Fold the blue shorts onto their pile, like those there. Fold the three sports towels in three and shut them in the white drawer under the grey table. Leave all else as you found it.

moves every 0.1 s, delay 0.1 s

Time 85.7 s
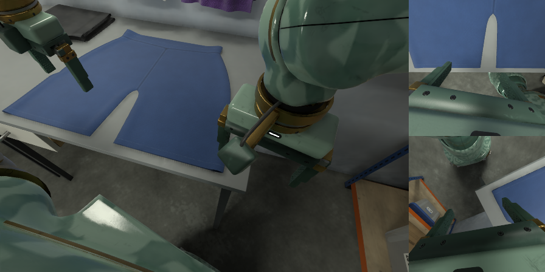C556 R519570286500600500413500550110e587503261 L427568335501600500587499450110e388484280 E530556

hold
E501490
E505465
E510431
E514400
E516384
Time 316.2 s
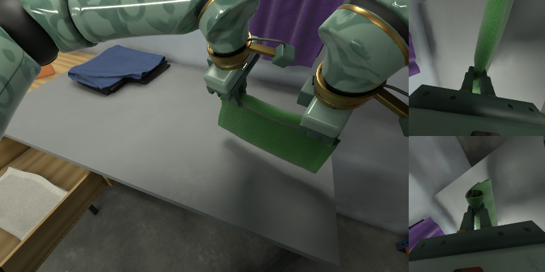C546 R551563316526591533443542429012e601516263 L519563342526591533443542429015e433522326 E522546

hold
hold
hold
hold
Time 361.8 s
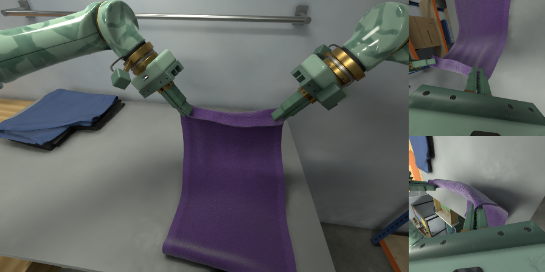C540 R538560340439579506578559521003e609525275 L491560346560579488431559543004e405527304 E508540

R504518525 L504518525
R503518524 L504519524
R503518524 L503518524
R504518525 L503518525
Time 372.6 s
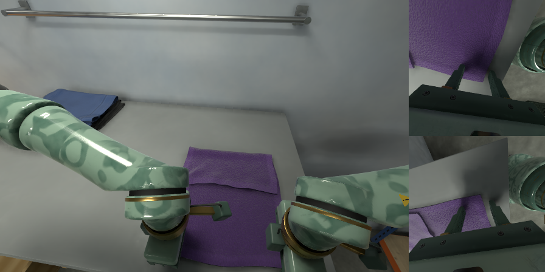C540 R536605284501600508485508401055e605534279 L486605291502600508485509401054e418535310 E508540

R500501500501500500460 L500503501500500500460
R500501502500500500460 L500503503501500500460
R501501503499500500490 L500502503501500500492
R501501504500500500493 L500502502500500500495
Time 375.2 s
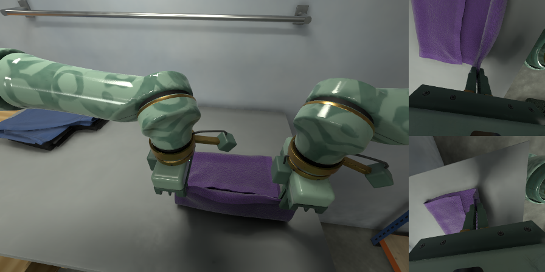C540 R538585303501600508485508401005e606521276 L488585310502600508485508401005e415523307 E508540

R502496522496500500500 L502496522496500501500
R502496521497500500500 L502496522497500500500
R503496521497500500500 L502496521497500500500
R503496521496500501500 L502497520496500501500
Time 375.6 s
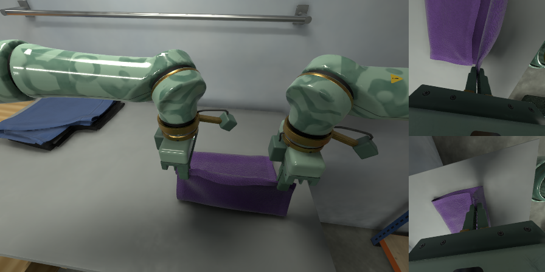C540 R539583312501600503485503401004e603520277 L489583320501600503485503401005e417522308 E508540

R503502521496500501500 L502503521496500501500
R503509522496500501500 L502508522496500501500
R502512521496500500500 L502511522495500501500
R502512521496500500500 L502511521495500501500
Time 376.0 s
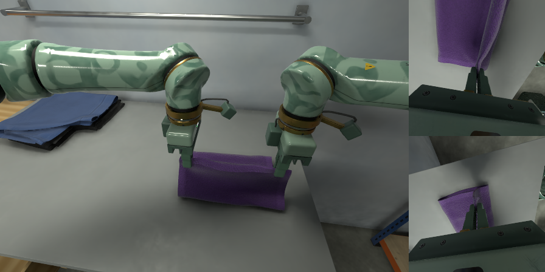C540 R540584320499600497486497401004e600521280 L490584327500600497485497401005e420523309 E508540

R502511521496500501500 L502512521496500501500
R503512521495500501500 L501512521496500500500
R503513519496500500500 L501513519496500500500
R502515516496500500500 L501515516496500501500
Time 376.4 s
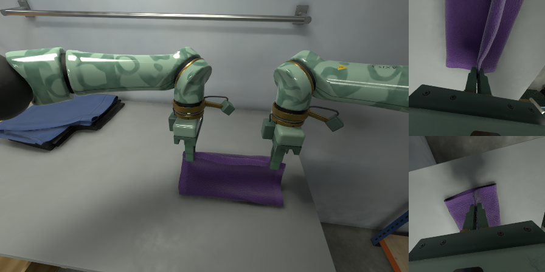C540 R541589329498599490486490402004e594525285 L491589337499600490485490402005e426526311 E508540

R502515515496500501500 L501515515496500501500
R502515514495500501500 L501515514496500501500
R502515515495501500500 L501516515495500501500
R501514514496500500500 L500515514496500501500
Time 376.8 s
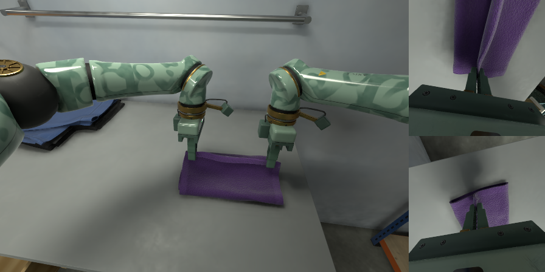C540 R542596337497598482486482403004e587529289 L492596344497599483485483403005e433531312 E508540

R501509509498500500500 L500509509498500500500
hold
hold
hold
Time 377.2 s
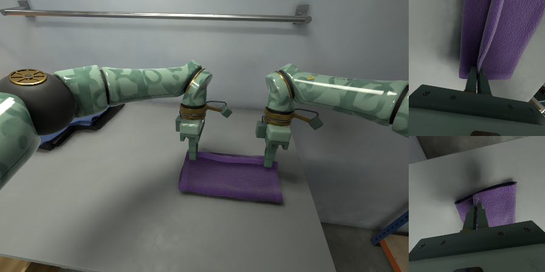C540 R542600340497598479486479403004e582533291 L492600347497598480485480403005e438534312 E508540

hold
R500499499500500500536 L500499499499500501535
R500498498
R500498498 L500498498
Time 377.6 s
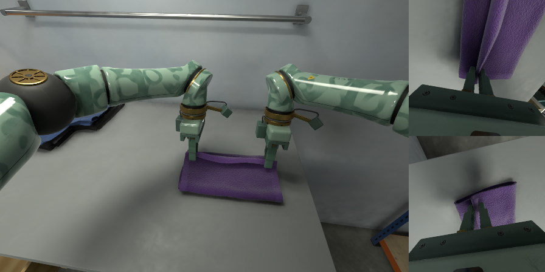C540 R542600340497598480486479403012e582533291 L492600347497598480485480403010e439534312 E508540

R500498499 L500498499501500500500
R501498505502500499500 L501498505503500499500
R502499511505500499500 L502498511505500499500
R502499515507500499500 L502499515507500499500
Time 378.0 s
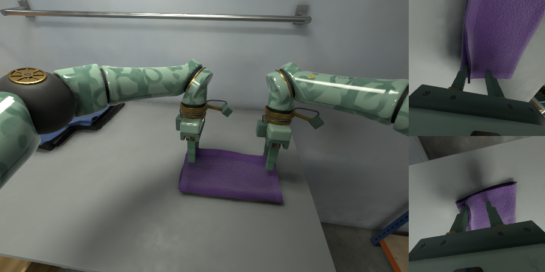C540 R542599341498598482485481403040e582532291 L492599349497598482485482403040e439534312 E508540

R502499516508500499500 L502499515508500499500
R502499516508500499500 L502499515508500499500
R502499515507500499500 L502499515507500499500
R502499515507500499500 L503499516507500499500
